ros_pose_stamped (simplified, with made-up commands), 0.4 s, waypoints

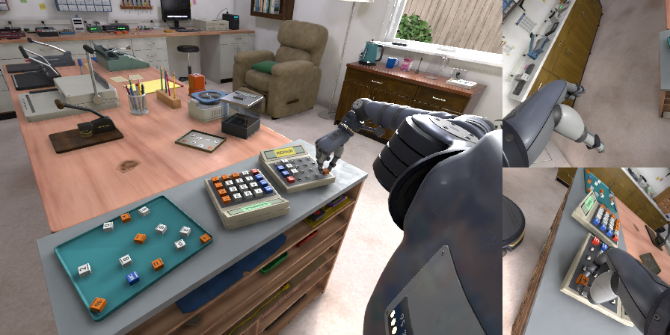R 121 -671 48, 0 0 -100, 83 56 0, 6, tips 15 33 124, 15 63 125, 7 45 63, -10 43 56, -22 42 51. L 503 197 294, 0 0 -100, -100 0 0, 96, tips 15 12 123, 21 -106 124, 4 -106 125, -13 -107 122, -28 -104 102. Base. Camera 255 123 534, 13 -83 -55, -98 -19 6
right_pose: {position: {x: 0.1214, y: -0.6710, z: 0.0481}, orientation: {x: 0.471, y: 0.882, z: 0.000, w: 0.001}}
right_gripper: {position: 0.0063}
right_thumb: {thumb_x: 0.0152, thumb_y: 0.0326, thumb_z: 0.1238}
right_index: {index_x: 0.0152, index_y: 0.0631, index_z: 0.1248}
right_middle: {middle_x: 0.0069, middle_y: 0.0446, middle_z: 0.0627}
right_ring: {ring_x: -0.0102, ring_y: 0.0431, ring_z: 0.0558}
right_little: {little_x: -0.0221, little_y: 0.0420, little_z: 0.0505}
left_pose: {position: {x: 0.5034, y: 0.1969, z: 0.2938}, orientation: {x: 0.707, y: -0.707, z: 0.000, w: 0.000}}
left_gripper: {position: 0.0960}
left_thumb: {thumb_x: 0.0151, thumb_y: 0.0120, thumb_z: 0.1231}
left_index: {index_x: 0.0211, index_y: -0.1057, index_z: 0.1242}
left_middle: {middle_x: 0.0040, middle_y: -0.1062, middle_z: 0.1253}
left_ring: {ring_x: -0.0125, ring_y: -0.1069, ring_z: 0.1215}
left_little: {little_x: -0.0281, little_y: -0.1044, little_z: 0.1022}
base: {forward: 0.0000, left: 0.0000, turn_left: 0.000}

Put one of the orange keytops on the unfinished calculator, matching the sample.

right_pose: {position: {x: 0.1211, y: -0.6704, z: 0.0480}, orientation: {x: 0.468, y: 0.884, z: -0.001, w: 0.001}}
right_gripper: {position: 0.0103}
right_thumb: {thumb_x: 0.0151, thumb_y: 0.0301, thumb_z: 0.1238}
right_index: {index_x: 0.0152, index_y: 0.0653, index_z: 0.1248}
right_middle: {middle_x: 0.0069, middle_y: 0.0446, middle_z: 0.0626}
right_ring: {ring_x: -0.0103, ring_y: 0.0433, ring_z: 0.0557}
right_little: {little_x: -0.0211, little_y: 0.0402, little_z: 0.0521}
left_pose: {position: {x: 0.5041, y: 0.1970, z: 0.2941}, orientation: {x: 0.707, y: -0.707, z: 0.000, w: 0.000}}
base: {forward: 0.0001, left: 0.0000, turn_left: 0.000}
